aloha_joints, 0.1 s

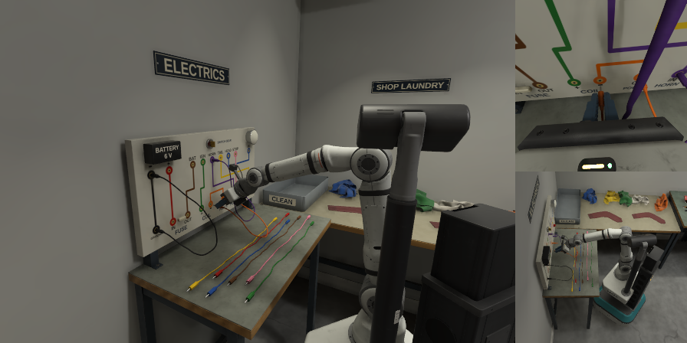R joints -36 4 106 5 18 -6, 543 362 127, 62 49 -61, 62 -79 0, 10. Torso joints 231. Base. Camera -420 597 492, 90 -37 -23, -38 -93 0
[-0.634, 0.076, 1.850, 0.080, 0.308, -0.098, 0.10, 0.231, 0.000, 0.000, 0.000]

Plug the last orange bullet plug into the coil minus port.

[-0.634, 0.101, 1.818, 0.079, 0.311, -0.097, 0.00, 0.231, 0.000, 0.000, 0.000]
